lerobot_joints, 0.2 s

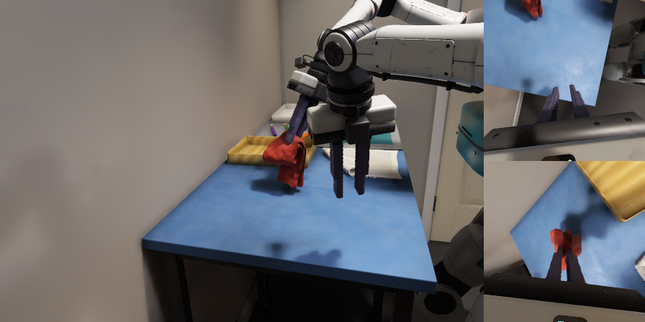R joints 119 14 -121 96 -82 48 -54, 539 9 148, 37 22 -90, -64 -64 -42, 10. L joints 104 73 -98 115 -73 84 -28, 388 279 140, -1 -26 -97, -94 -32 10, 27. Torso joints 324. Base. Camera 379 882 416, 31 -89 -34, -95 -31 -7
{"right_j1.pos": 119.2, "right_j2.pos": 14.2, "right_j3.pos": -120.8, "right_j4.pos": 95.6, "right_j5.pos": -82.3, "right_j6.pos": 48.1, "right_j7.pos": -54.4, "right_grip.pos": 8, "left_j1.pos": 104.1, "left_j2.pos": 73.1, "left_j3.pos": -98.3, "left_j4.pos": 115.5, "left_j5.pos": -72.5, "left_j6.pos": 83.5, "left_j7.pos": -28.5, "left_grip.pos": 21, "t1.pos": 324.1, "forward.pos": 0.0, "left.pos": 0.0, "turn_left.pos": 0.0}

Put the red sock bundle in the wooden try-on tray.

{"right_j1.pos": 120.2, "right_j2.pos": 18.0, "right_j3.pos": -125.0, "right_j4.pos": 95.6, "right_j5.pos": -88.7, "right_j6.pos": 45.8, "right_j7.pos": -44.0, "right_grip.pos": 4, "left_j1.pos": 102.8, "left_j2.pos": 69.1, "left_j3.pos": -97.4, "left_j4.pos": 117.3, "left_j5.pos": -73.3, "left_j6.pos": 81.1, "left_j7.pos": -27.4, "left_grip.pos": 21, "t1.pos": 324.0, "forward.pos": 0.0, "left.pos": 0.1, "turn_left.pos": 0.0}
